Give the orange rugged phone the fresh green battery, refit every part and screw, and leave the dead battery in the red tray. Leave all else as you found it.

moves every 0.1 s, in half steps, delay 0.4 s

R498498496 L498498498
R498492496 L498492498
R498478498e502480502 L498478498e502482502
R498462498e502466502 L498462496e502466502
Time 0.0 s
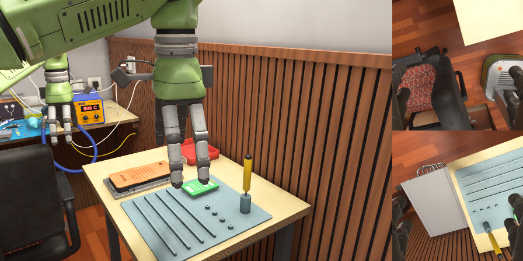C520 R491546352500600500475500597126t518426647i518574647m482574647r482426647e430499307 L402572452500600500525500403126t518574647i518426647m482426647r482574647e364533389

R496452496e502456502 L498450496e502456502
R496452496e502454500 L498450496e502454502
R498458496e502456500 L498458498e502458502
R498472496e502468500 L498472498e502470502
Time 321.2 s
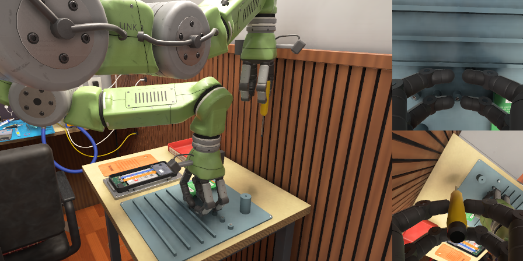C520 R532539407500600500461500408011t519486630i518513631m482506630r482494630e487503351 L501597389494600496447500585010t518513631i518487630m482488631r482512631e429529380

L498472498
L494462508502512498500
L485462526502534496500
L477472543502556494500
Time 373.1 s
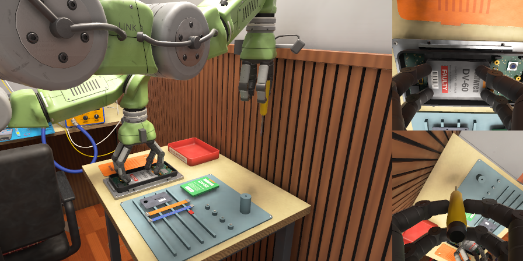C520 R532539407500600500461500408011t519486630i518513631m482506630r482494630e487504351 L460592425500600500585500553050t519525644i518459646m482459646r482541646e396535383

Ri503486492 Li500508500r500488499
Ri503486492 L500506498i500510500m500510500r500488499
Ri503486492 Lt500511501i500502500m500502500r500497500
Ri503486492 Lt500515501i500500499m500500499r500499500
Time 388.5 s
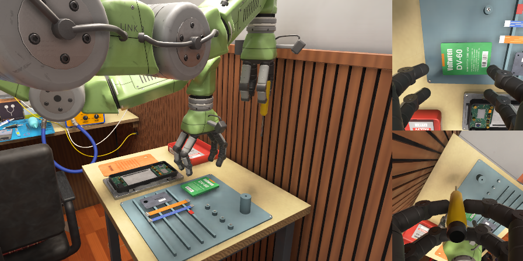C520 R532539407500600500461500408011t519486630i518513631m482506630r482494630e487504351 L502582417500600500415500447074t519545647i518455647m482455647r482545647e430530391

Ri503486492
Ri503486492
Ri503486492
Ri503486492
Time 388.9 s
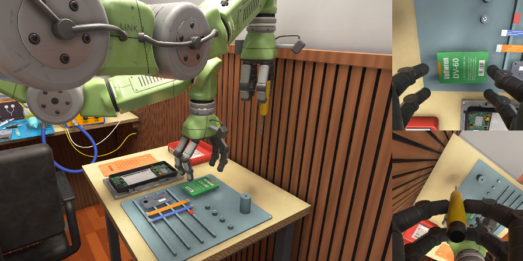C520 R532539407500600500461500408011t519486630i518513631m482506630r482494630e487504351 L502584414500600500415500447074t519545647i518455647m482455647r482545647e429531390

Ri503486492
Ri503486492
Ri503486492
Ri503486492
Ri503486492 L498500500
Ri503486492
Ri503486492
Ri503486492
Ri503486492
Ri503486492 L498498500
Ri503486492 L496494494500496500500
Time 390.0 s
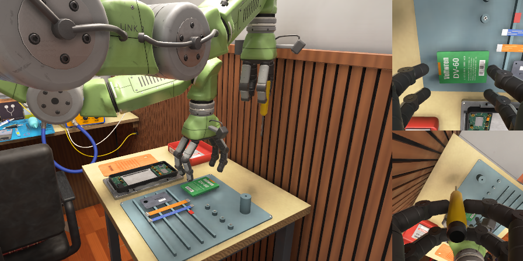C520 R532539407500600500461500408011t519486630i518513631m482506630r482494630e487504351 L502585415500600500415500447074t519545647i518455647m482455647r482545647e429531390

Ri503486492 L492488484500494500500
Ri503486492 L492492482500494500500
Ri503486492 L494502488500496500500
Ri503486492 L496506496
Ri503486492
Ri503486492
Ri503486492
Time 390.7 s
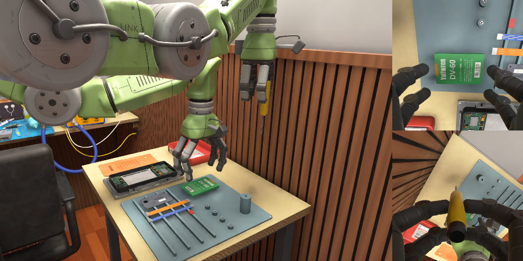C520 R532539407500600500461500408011t519486630i518513631m482506630r482494630e487504351 L501583412500600500417500444074t519545647i518455647m482455647r482545647e428531389

Ri503486492
Ri503486492
Ri503486492
Ri503486492
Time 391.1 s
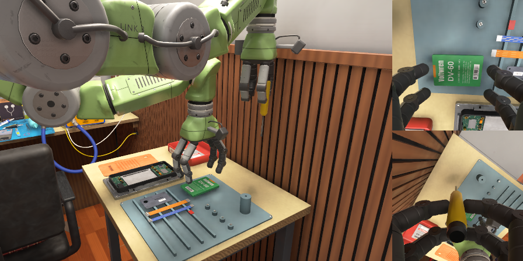C520 R532539407500600500461500408011t519486630i518513631m482506630r482494630e487504351 L501584412500600500417500444074t519545647i518455647m482455647r482545647e428532388

Ri503486492
Ri503486492 L498510498
Ri503486492 L498528498
Ri503486492 L498536498
Ri503486492 L498528500
Ri503486492 L496518500
Ri503486492 L498512498
Ri503486492 L498508498
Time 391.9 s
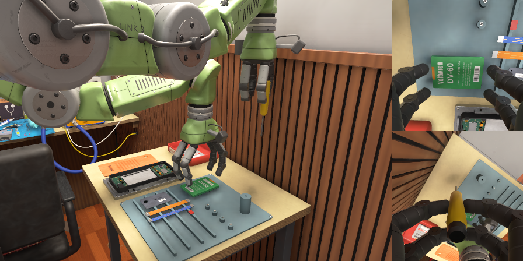C520 R532539407500600500461500408011t519486630i518513631m482506630r482494630e487504351 L501587412500600500417500444074t519545647i518455647m482455647r482545647e428532388

Ri503486492
Ri503486492
Ri503486492
Ri503486492 Lr500499500
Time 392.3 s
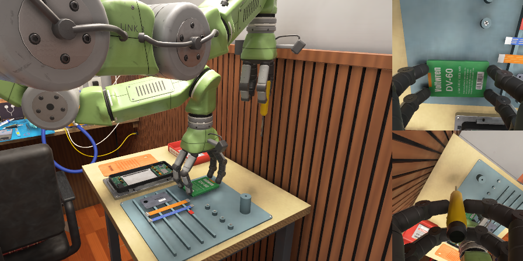C520 R532539407500600500461500408011t519486630i518513631m482506630r482494630e487504351 L501592412500600500417500444074t519545647i518455647m482455647r482545647e428533388

Ri503486492 Lt500495500i500505500m500506500r500500499
Ri503486492 Lt500490500i500500499m500501500
Ri503486492 Lt500496500i500506500m500506500r500494500
Ri503486492 Lt500492499i500512499m500512499r500487499
Ri503486492 Lt500491499i500515499m500515499r500485499
Ri503486492 Lt500489499i500516499m500516499r500485499
Ri503486492 Li500515498m500515498r500484498
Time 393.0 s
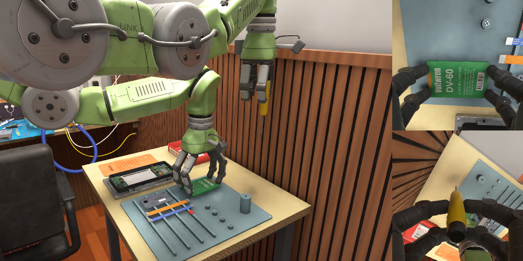C520 R532539407500600500461500408011t519486630i518513631m482506630r482494630e487504351 L501592412500600500417500444072t519543647i518455646m482455647r482546646e428533388

Ri503486492 Lt500491499i500516498m500516498r500483498
Ri503486492
Ri503486492 L496500498
Ri503486492 L496494498
Ri503486492 L490482500
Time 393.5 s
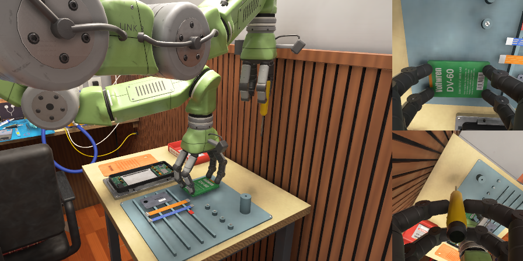C520 R532539407500600500461500408011t519486630i518513631m482506630r482494630e487504351 L501592412500600500417500444063t519539647i518460646m482460646r482542646e428533388

Ri503486492 L482466506
Ri503486492 L464468509
Ri503486492 L448480517500502500500
Ri503486492 L435494520
Ri503486492 L433498522500502500500
Ri503486492 L433500520
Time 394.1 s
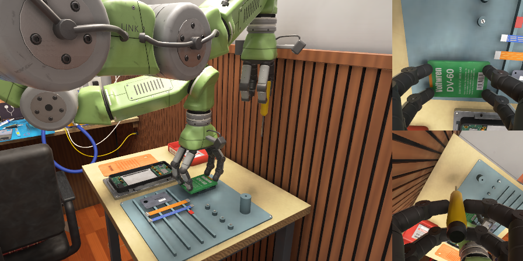C520 R533539407500600500461500408011t519486630i518513631m482506630r482494630e487504351 L500589412500600500417500444063t519539647i518460646m482460647r482542646e426534388

Ri503486492 L433500520500502502500
Ri503486492 L433500520500502502500
Ri503486492 L435498520
Ri503486492 L440498518500502500500
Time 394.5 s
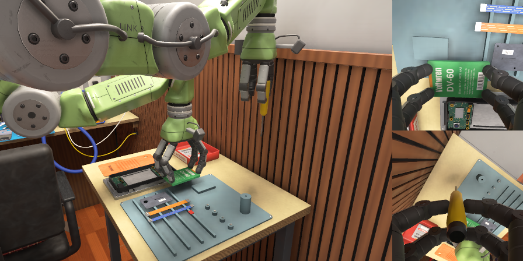C520 R532539407500600500461500408011t519486630i518513631m482506630r482494630e487504351 L487586416501600500417501445063t519539647i518460646m482460647r482542646e416538388

Ri503486492 L444500517
Ri503486492 L450500515
Ri503486492 L456500513
Ri503486492 L468504509
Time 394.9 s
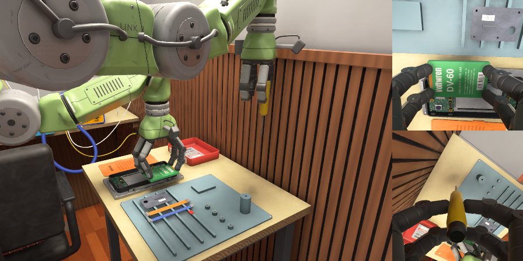C520 R532539407500600500461500408011t519486630i518513631m482506630r482494630e487504351 L474586421501600500416500446063t519539647i518460646m482460647r482542646e406541386

Ri503486492 L484510504
Rt500509495i503486492 L494512500
Ri503486492
Ri503486492
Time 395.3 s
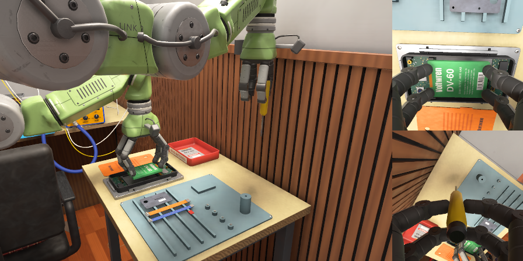C520 R532539407500600500461500408011t519486630i518513631m482506630r482494630e487504351 L463587425501600500416501446063t519539647i518460646m482460647r482542646e399542384

Ri503486492
Ri503486492
Ri503486492
Ri503486492
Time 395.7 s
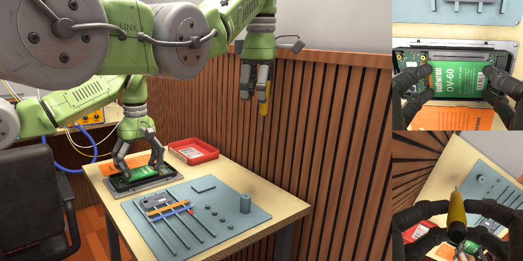C520 R532539407500600500461500408011t519486630i518513631m482506630r482494630e487504351 L461589425500600500416500446063t519539647i518460646m482460647r482542646e397543384

Ri503486492
Ri503486492
Ri503486492 L500502498502502500500
Ri503486492 L500510498
Ri503486492 L498512498
Ri503486492 L498510496
Ri503486492 L498506498
Ri503486492
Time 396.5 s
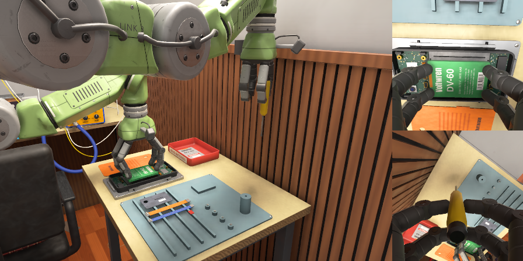C520 R532539407500600500461500408011t519486630i518513631m482506630r482494630e487504351 L461589425500600501415501447063t519539647i518460646m482460647r482542646e397543384

Ri503486492 L498504498
Ri503486492 L500508498
Ri503486492 L498510498
Ri503486492 L498516498
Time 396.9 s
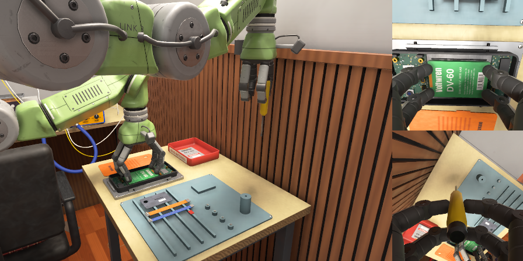C520 R532539407500600500461500408011t519486630i518513631m482506630r482494630e487504351 L461591425500600501415501447063t519539647i518460646m482460647r482542646e397544383

Ri503486492 L498520498
Ri503486492 L498522498
Ri503486492 L498524498
Ri503486492
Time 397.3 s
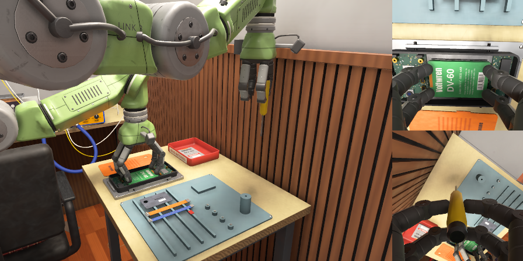C520 R532539407500600500461500408011t519486630i518513631m482506630r482494630e487504351 L461592425501600501415501447063t519540647i518460646m482460647r482543646e397544383

Ri503486492
Ri503486492
Ri503486492 L496520498
Ri503486492 L496514498
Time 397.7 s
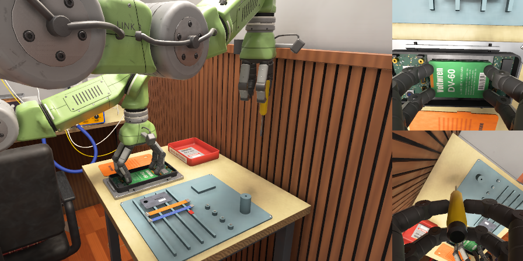C520 R532539407500600500461500408011t519486630i518513631m482506630r482494630e487504351 L461592425500600501415501447063t519541646i518461646m482462646r482544646e397544384

Ri503486492 L496508496
Ri503486492 L496500496
Ri503486492 L496498496
Ri503486492
Ri503486492 L498498498
Ri503486492 L498498498
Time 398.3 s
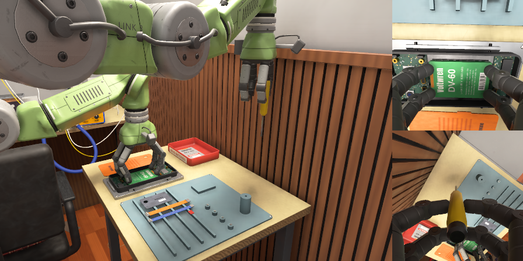C520 R532539407500600500461500408011t519486630i518513631m482506630r482494630e487504351 L461592425500600501415500447063t519541646i518461646m482462646r482544646e397544384

Ri503486492
Ri503486492 Lt500491499i500513499m500513499r500484499
Ri503486492 Lt500497500i500506500m500506500r500491500
Ri503486492 Lt500503500i500498500m500497500r500499500
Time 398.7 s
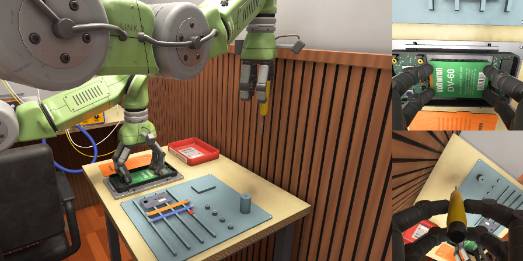C520 R532539407500600500461500408011t519486630i518513631m482506630r482494630e487504351 L461592425500600501415501447063t519540647i518461646m482461647r482543646e397544383

Ri503486492 Lt500505500i500495500m500495500r500502500
Ri503486492 Lt500506500i500494500m500494500r500503500
Ri503486492
Ri503486492 Li500498500m500498500
Ri503486492
Ri503486492
Ri503486492 Lt500499500
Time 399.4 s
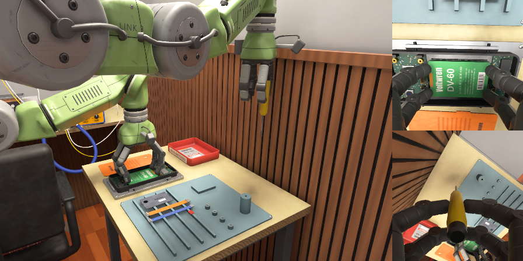C520 R532539407500600500461500408011t519486630i518513631m482506630r482494630e487504351 L461592425500600501415501447071t519544647i518457647m482457647r482544646e397544383

Ri503486492 L498490498
Ri503486492 L498472498m500499499
Ri503486492 L500456498
Ri503486492 L500448500
Ri503486492 L500458500
Ri503486492 L498478498m500500501
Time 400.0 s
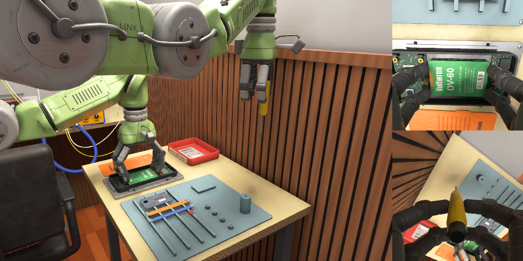C520 R532539407500600500461500408011t519486630i518513631m482506630r482494630e487504351 L461590425500600501415501447073t519545647i518455647m482455647r482545647e397544383

Ri503486492 L498494498498500502500
Ri503486492e502502502 Le504490502
Ri503486492 L500500500500500500500
Ri503486492
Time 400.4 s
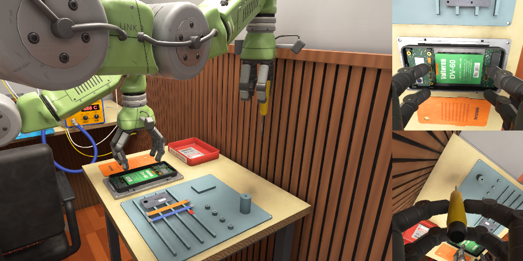C520 R532539407500600500461500408011t519486630i518513631m482506630r482494630e487504351 L461582425501600501415501447073t519545647i518455647m482455646r482545647e398541384

Ri503486492
Ri504486492 Lt500502500i500498500m500499500r500501500
Ri504486492 Lt500509502i500491502m500492502r500508502
Ri504486492 Lt500519502i500481502m500481502r500519502
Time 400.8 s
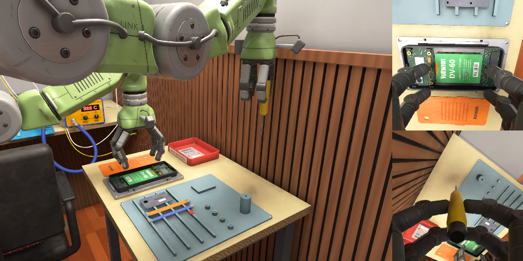C520 R532539407500600500461500408011t519486630i518513631m482506630r482494630e487504351 L461581425500600500415500447073t519545647i518455647m482455647r482545647e398540385

Ri504486492 Lt500523500i500476500m500475500r500525500
Ri504486492 Lt500520498i500480498m500480498r500520498
Ri504486492
Ri504486492
hold
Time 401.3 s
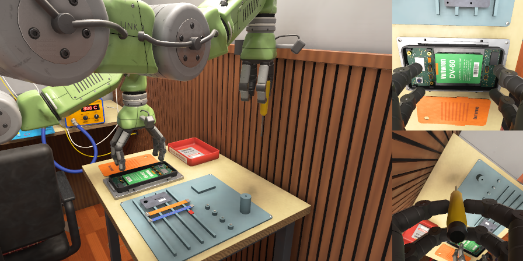C520 R532539407500600500461500408011t519486630i518513631m482506630r482494630e487504351 L461581425500600500415500447109t519563649i518437649m482437649r482563649e398540384

hold
L505502470502500502500t500489500i500505500m500505500r500494500
L514506438506500504500t500487500i500511500m500511500r500488500
Ri504486492 L520510410508500504500t500489500i500511500m500511500r500488500
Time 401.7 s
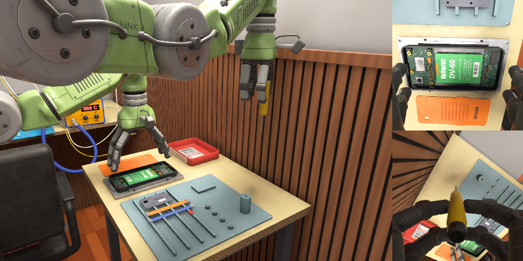C520 R532539407500600500461500408011t519486630i518513631m482506630r482494630e487504351 L461581425500600500415500447126t519574647i518426647m482427647r482573647e398540384

Ri504486492 L523512397508500504500t500493499i500511499m500510499r500489499
Ri504486492 L525514389508500504500t500494500i500511500m500510500r500489500
Ri504486492 L525514391508498504500t500495500i500511500m500510500r500488500
Ri504486492 L522510407506498504500t500495500i500512500m500511500r500487500
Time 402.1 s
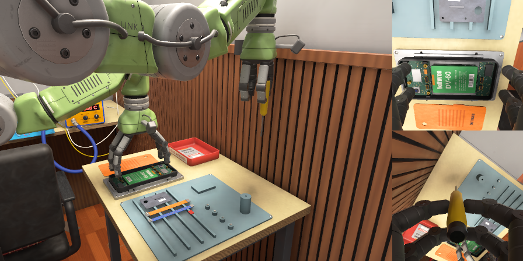C520 R532539407500600500461500408011t519486630i518513631m482506630r482494630e487504351 L463582417498600503415500447113t519563647i518434647m482435647r482564647e398540382

Ri504486492 L518508422t500494500i500511499m500511500r500488496
Ri504486492 L514508438500500502500t500493500i500511494m500511496r500488491
Ri504486492 L509508452t500492500i500512488m500511491r500487485
Ri504486492 L505510472t500491498i500513486m500512485r500489488
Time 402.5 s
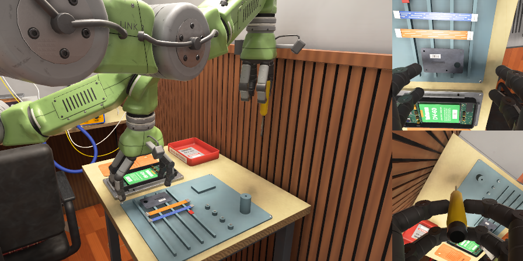C520 R532539407500600500461500408011t519486630i518513631m482506630r482494630e487504351 L469586393494599510416500446090t519555647i518449647m482448647r482549647e398542376

Ri504486492 L502512488t500491494i500511489m500511487r500490492
Ri504486492 L500510496t500491490i500510494m500510492r500490497
Ri504486492 Lt500490487i500509498m500510497r500489499
Ri504486492 Lt500489489i500511499m500511499r500488500
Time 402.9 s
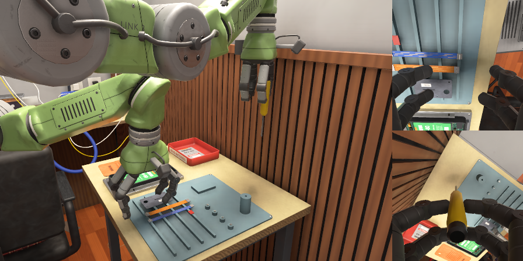C520 R532539407500600500461500408011t519486630i518513631m482506630r482494630e487504351 L471588383493599511416500446068t519547647i518463639m482462641r482533635e400542374

Ri504486492 Lt500491494i500512500m500512500r500489500
Ri504486492 Lt500493498i500510500m500511500r500495500
Ri504486492 Lt500493499i500505500m500505500r500496500
Ri504486492 Lt500490500i500503500m500504500
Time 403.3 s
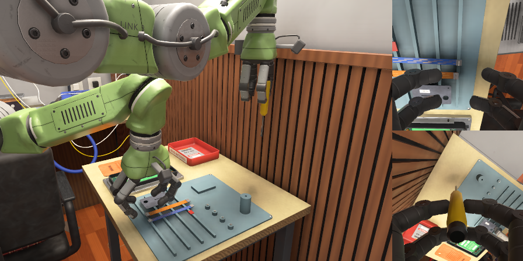C520 R532539407500600500461500408011t519486630i518513631m482506630r482494630e487504351 L472589382493599510416500446042t519534635i518476630m482474631r482522630e400543374

Ri504486492 Lt500488500
Ri504486492 Lt500499500i500504499m500504499r500497499
Ri504486492 Lt500499500i500501500m500501500r500499500
Ri504486492 Lt500499500
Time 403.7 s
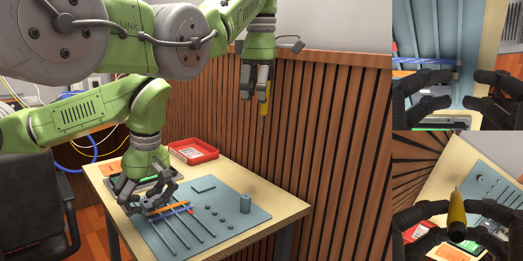C520 R532539407500600500461500408011t519486630i518513631m482506630r482494630e487504351 L472589382493599510416500446022t519524630i518486630m482485631r482514630e400543374

Ri504486492 Lt500496499i500502499m500503499r500497499
Ri504486492 Lt500496499i500499500m500499500r500501500
Ri504486492 Li500502499m500502499r500499499
Ri504486492 Lt500498501i500499501m500499501r500502501
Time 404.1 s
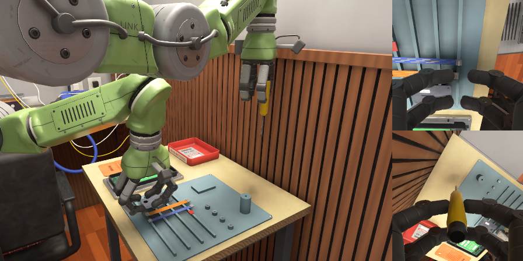C520 R532539407500600500461500408011t519486630i518513631m482506630r482494630e487504351 L472589382493599510416500446014t519518631i518488630m482488630r482512630e400543374

Ri504486492 Li500499501
Ri504486492
Ri504486492 L498504498m500499500e502512500
Ri504486492 L498520496498500502500e506514500
Ri504486492 L498532496498502504500
Ri504486492 L500528498498502504500
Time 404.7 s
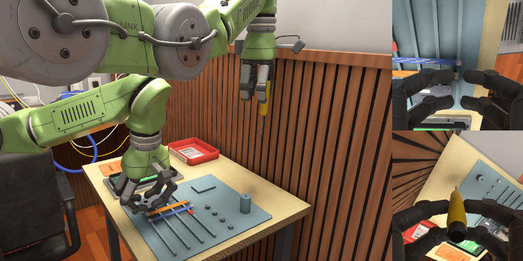C520 R532539407500600500461500408011t519486630i518513631m482506630r482494630e487504351 L472589382493599510416500446008t519513631i518488630m482488631r482512630e400543374

Ri504486492 L498520498
Ri504486492 L498512498
Ri504486492 L498508500
Ri504486492
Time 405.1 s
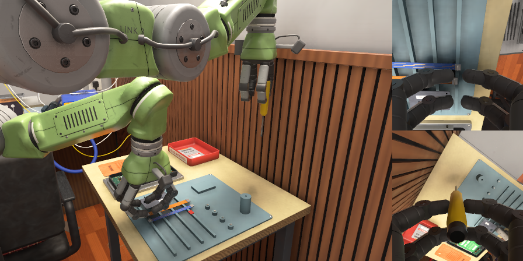C520 R532539407500600500461500408011t519486630i518513631m482506630r482494630e487504351 L471593381492599509415498447009t519513631i518488631m482488631r482512631e401545374

Ri504486492
Ri504486492
Ri504486492
Ri504486492 Lt500496500i500503501m500504500r500496500
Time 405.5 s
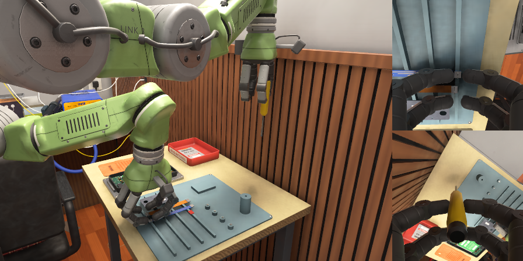C520 R532539407500600500461500408011t519486630i518513631m482506630r482494630e487504351 L472596381491599509415497447008t519513631i518488630m482487631r482512631e401545374

Ri504486492 Lt500495500i500504501m500505500r500495500
Ri504486492 Lt500495500i500504501m500505500r500495500
Ri504486492 Lt500501500i500505501m500505500r500495500
Ri504486492 Lt500499498i500502499m500502499r500498499
Ri504486492 L498502498t500493495i500509494m500508494r500492494
Ri504486492 Lt500487491i500515489m500515488r500485488
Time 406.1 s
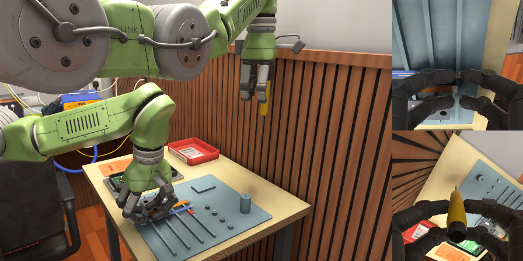C520 R532539407500600500461500408011t519486630i518513631m482506630r482494630e487504351 L472596381491599509415497447003t519510631i518490630m482490631r482510631e401546374

Ri504486492 Lt500485490i500518487m500517487r500483487
Ri504486492
Ri504486492 Li500519487m500517489r500483489
Ri504486492 Li500520486
Ri504486492
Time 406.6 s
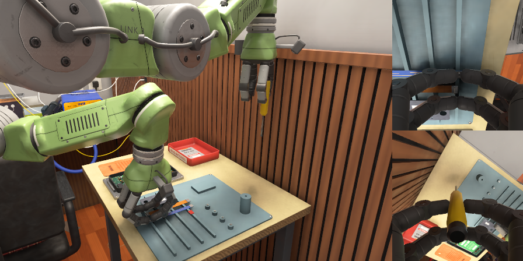C520 R532539407500600500461500408011t519486630i518513631m482506630r482494630e487504351 L471596381491599509415497447002t519510631i518492630m482494629r482505629e401546374

Ri504486492
Ri504486492 L498498500
Ri504486492 L498492500
Ri504486492 L496484504
Ri504486492 L488472518
Ri504486492 L475470539
Ri504486492 L458482567
Ri504486492 L446494585
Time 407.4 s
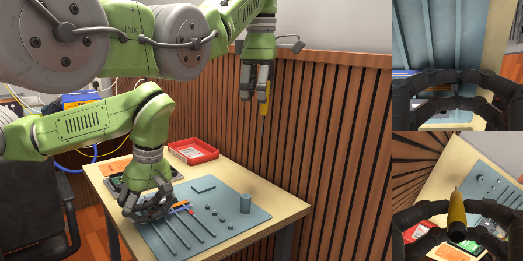C520 R532539407500600500461500408011t519486630i518513631m482506630r482494630e487504351 L471595382491599509415497447002t519510631i518491631m482495629r482505629e401545374

Ri504486492 L442498591502498500500
Ri504486492 L442500591
Ri504486492 L444500593502500500500
Ri504486492 L448500587
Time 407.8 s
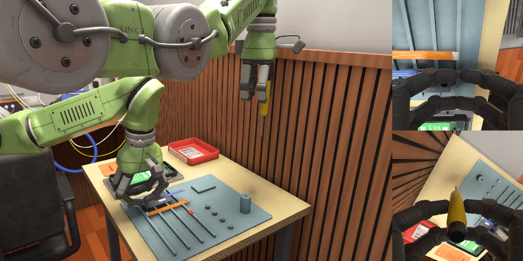C520 R532539407500600500461500408011t519486630i518513631m482506630r482494630e487504351 L465591392491599508415497447002t519510631i518491631m482495629r482505629e397545376

Ri504486492 L456498573
Ri504486492 L465498557504500500500
Ri504486492 L471500545
Ri504486492 L477502533502500500500
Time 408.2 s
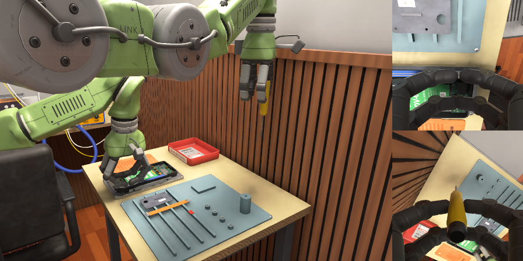C520 R532539407500600500461500408011t519486630i518513631m482506630r482494630e487504351 L453591412492599508415497447002t519510631i518491631m482495629r482505629e389545377

Ri504486492 L487508520
Ri504486492 L496512508
Ri504486492 L498508500
Ri504486492
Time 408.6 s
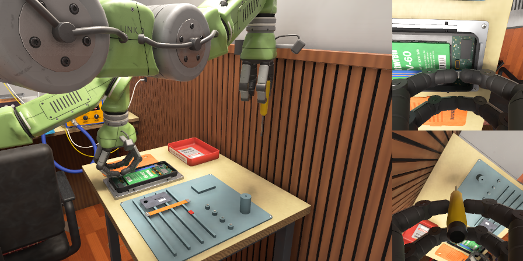C520 R532539407500600500461500408011t519486630i518513631m482506630r482494630e487504351 L446591424492599509415498447002t519510631i518491631m482495629r482505629e387546377

Ri504486492
Ri504486492
Ri504486492
Ri504486492
